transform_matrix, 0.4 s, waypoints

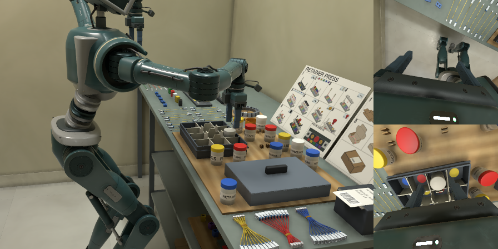R 448 -296 105, 0 0 -100, -12 -99 0, 62. L 240 258 325, 0 0 -100, 0 -100 0, 110. Base. Camera -271 -1431 566, 40 85 -34, 91 -41 4
right matrix: 0.992 -0.123 0.001 0.448 -0.123 -0.992 0.000 -0.296 0.001 -0.001 -1.000 0.105; gripper: 0.062
left matrix: 1.000 0.000 0.000 0.240 0.000 -1.000 0.000 0.258 0.000 0.000 -1.000 0.325; gripper: 0.110
base: 0.000 0.000 0.000

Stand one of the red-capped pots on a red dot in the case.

right matrix: 0.974 0.228 0.002 0.550 0.228 -0.974 0.002 -0.271 0.002 -0.001 -1.000 0.108
